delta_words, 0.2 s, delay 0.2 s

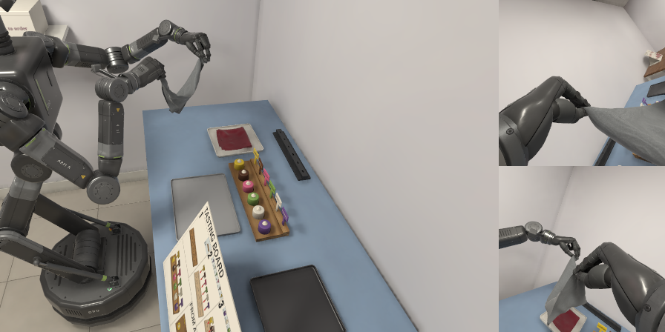R -284 519 1063, 24 61 75, 52 -74 43, 0, tips 15 45 124, 25 48 125, 6 48 126, -10 43 56, -22 42 51. L -136 524 1238, 60 65 -46, -52 76 39, 0, tips 14 -40 125, 24 -48 125, 6 -49 126, -10 -43 56, -22 -42 51. Base. Camera 1770, 5 66 75, 100 -7 0

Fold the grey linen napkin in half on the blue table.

R right 16 down 1 away 5 tipaway 3 cw 6 tipleft 11 open 1t505533481i493483492m499483489r500500500l500500500 L left 15 down 51 away 27 tipnear 2 cw 2 tipright 3t506462480i494517491m497517489r500500500l501501501 B500500500
